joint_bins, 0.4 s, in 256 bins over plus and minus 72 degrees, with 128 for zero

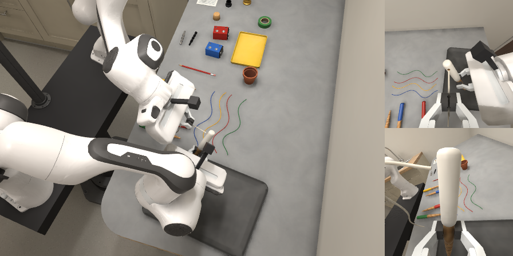R joints -6 28 16 103 65 74 79, 653 -98 212, -19 91 -37, 91 3 -40, 15. L joints 15 14 29 105 -56 43 -101, 616 -64 320, 68 2 -73, 3 -100 0, 2. Camera 846 -472 1124, -23 43 -87, 92 38 -6

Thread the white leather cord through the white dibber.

128 128 128 128 128 128 128 0 128 128 128 128 128 128 128 18
